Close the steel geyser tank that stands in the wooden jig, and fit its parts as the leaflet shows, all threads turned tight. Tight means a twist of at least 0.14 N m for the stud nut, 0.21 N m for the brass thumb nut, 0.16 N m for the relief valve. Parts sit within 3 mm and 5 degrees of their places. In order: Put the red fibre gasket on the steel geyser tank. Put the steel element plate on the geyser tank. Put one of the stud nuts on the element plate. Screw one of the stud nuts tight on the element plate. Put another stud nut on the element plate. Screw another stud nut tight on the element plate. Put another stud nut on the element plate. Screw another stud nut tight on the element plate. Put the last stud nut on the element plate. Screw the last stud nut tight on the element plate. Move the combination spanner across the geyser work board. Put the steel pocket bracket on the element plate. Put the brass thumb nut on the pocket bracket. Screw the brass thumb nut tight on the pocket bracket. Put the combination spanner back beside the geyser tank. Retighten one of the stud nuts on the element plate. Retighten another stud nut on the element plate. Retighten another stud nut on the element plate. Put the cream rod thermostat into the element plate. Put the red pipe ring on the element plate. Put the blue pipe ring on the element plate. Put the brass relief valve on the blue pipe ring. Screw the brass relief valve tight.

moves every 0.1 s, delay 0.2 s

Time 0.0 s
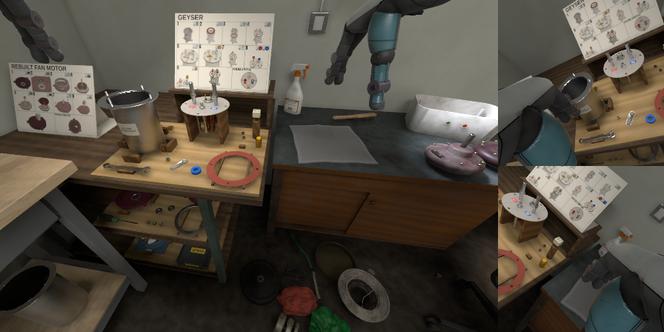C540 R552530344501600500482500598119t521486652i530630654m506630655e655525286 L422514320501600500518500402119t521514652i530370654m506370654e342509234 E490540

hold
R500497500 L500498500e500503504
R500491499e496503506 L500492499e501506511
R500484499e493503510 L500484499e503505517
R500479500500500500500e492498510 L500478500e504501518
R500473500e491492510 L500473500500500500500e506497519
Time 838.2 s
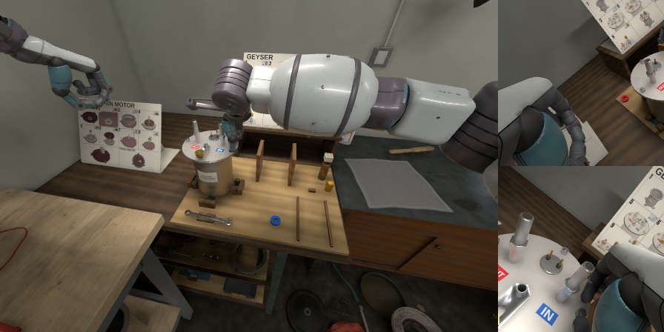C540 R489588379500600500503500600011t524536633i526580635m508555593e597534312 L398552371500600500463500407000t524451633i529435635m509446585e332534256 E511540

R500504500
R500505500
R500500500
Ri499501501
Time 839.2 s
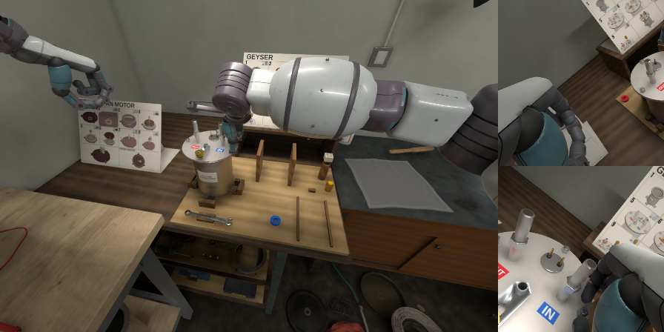C540 R489589379500600500503500600011t524536633i526580635m508555593e597535312 L397551371500600500463500407000t524451633i529435635m509446585e332534256 E511540

R501499502499501500500 Lt500499499
Rt500503500i501495500
Rt500498499i500495500
R500500501t500498499i500495500
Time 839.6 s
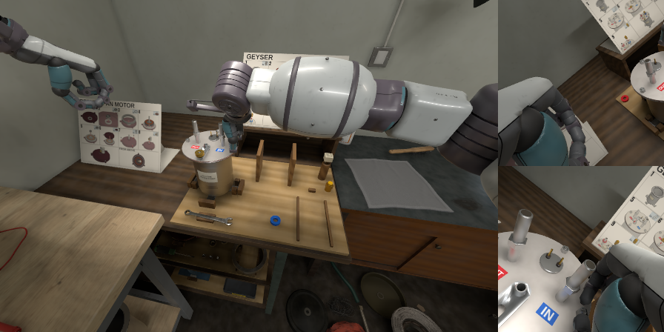C540 R489588380500600499504501600005t524539634i527575635m508554593e597535312 L398551371500600500463500407000t524452633i528435636m509446585e332534256 E511540

Ri500495500
Ri501495500
Ri501495500 Lt501498500i500502499
Rt500506499i500497498m500500499
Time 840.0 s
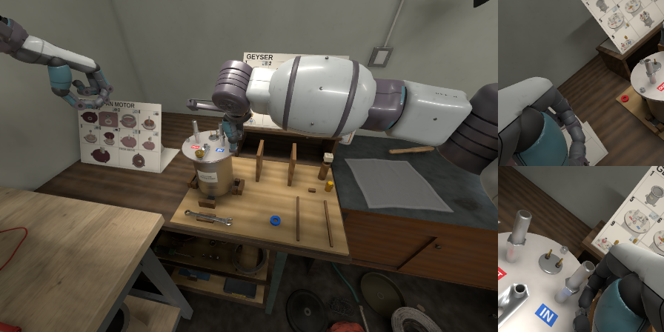C540 R489588380500600499504501600004t524537633i527569635m508554593e597535312 L398551371500600500463500407000t524452633i528435635m509446585e332534256 E511540

Rt501512496i501492495m501500496
Rt502517493i503488491
Ri503487492m500500496
Rt502517493i503485492m500500496
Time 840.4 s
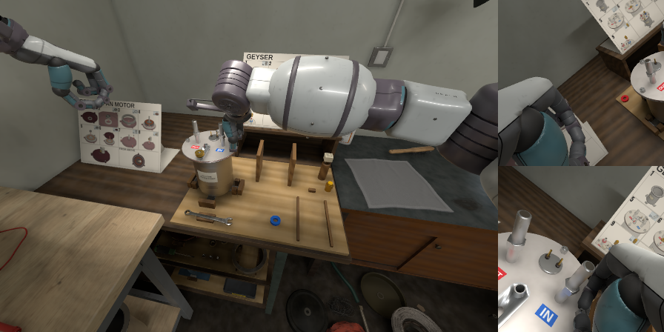C540 R489588380500600499504501600001t524540633i528567635m509555590e597535312 L398551371500600500463500407000t524451633i528435635m509446585e332534256 E511540

Rm500500496
Ri503485491m500500496 Lt500499499i500501499
Rt502517492m500500496
R500501500500502500500
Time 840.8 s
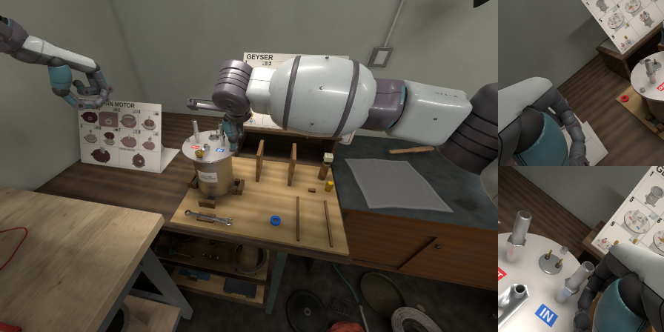C540 R489588380500600500504500600001t524540634i527567636m509555585e597535312 L398551371500600500463500407000t524451633i528435635m509446585e332534256 E511540

R500501500500508500500m500500496
R500501500500514499500
R500501499500518499500
R500501499500516500500m500501499
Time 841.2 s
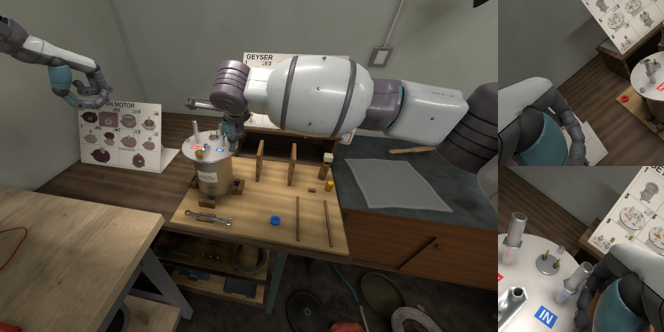C540 R489588380500600500515500599000t524540634i529567636m509555580e594535313 L397551371500600500463500407000t524451633i528435635m509446585e332534256 E511540

R500501500500509500500
hold
hold
hold
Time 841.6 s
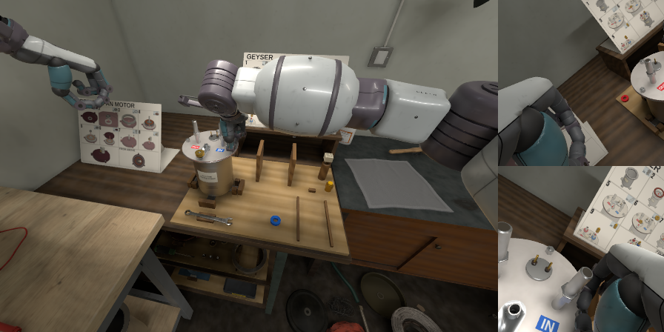C540 R489588380500600500529500596001t522541633i529567636m509556579e591535314 L398551371500600500463500407000t524451633i528435635m509446585e332534256 E511540

R501502500500507500500e494496502
R501502499500513500500
R500502499499510500500
R500501500499504500500
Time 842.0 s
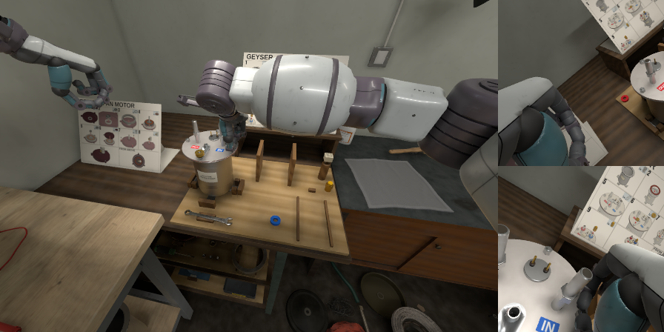C540 R489588380500600500535500594001t522541633i529567636m509556579e590534315 L397551371500600500463500407000t524451633i528435635m509446585e332534256 E511540

hold
hold
R501502499500506500500
R501502499500511500500t506517492
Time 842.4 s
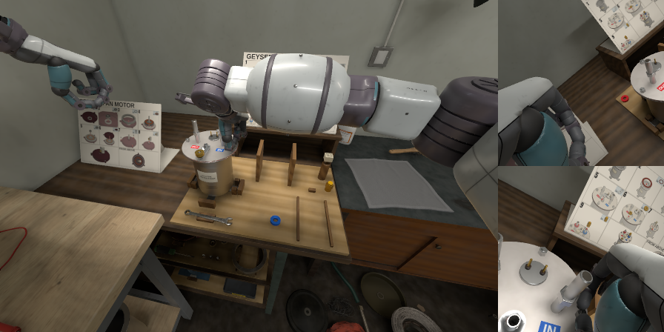C540 R489588380500600500540500592001t522541633i529568636m509556579e587534315 L397551371500600500463500407000t524451633i528435635m509446585e332534256 E511540

hold
hold
R500502500500501500500
hold
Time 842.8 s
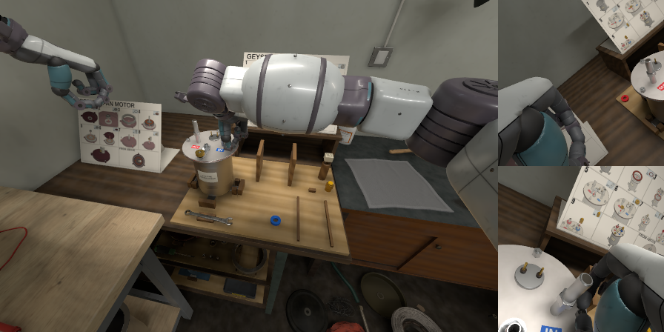C540 R490588379500600500548500588001t522541633i529568636m509556579e585534316 L398551371500600500463500407000t524451633i528435635m509446585e332534256 E511540

R500502500500502500500
R500502500500506500500
R500502499499510500500
R500502499499508500500
